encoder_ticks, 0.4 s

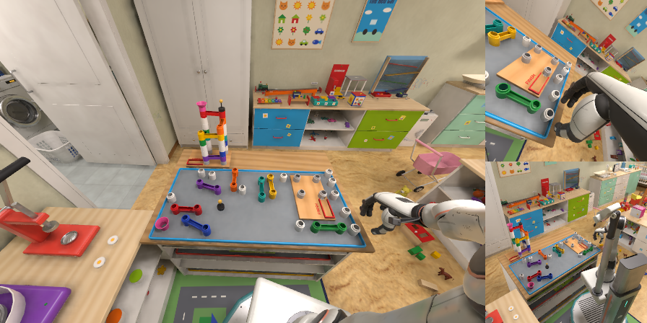R joints 38 2 128 40 42 -100, 495 -193 914, 0 0 -100, 98 21 0, 53, tips 22 28 177, 34 103 178, 9 103 178, -14 57 94, -30 55 84. Torso joints 459. Base. Camera 20 182 1536, 70 24 -68, 32 -95 0
2481,2068,3500,2505,2530,910,53,22,28,177,34,103,178,9,103,178,-14,57,94,-30,55,84,459,0,0,2048

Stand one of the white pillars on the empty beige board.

2462,2128,3510,2599,2498,803,51,22,30,177,34,103,178,9,102,178,-14,57,94,-30,55,84,459,0,0,2048
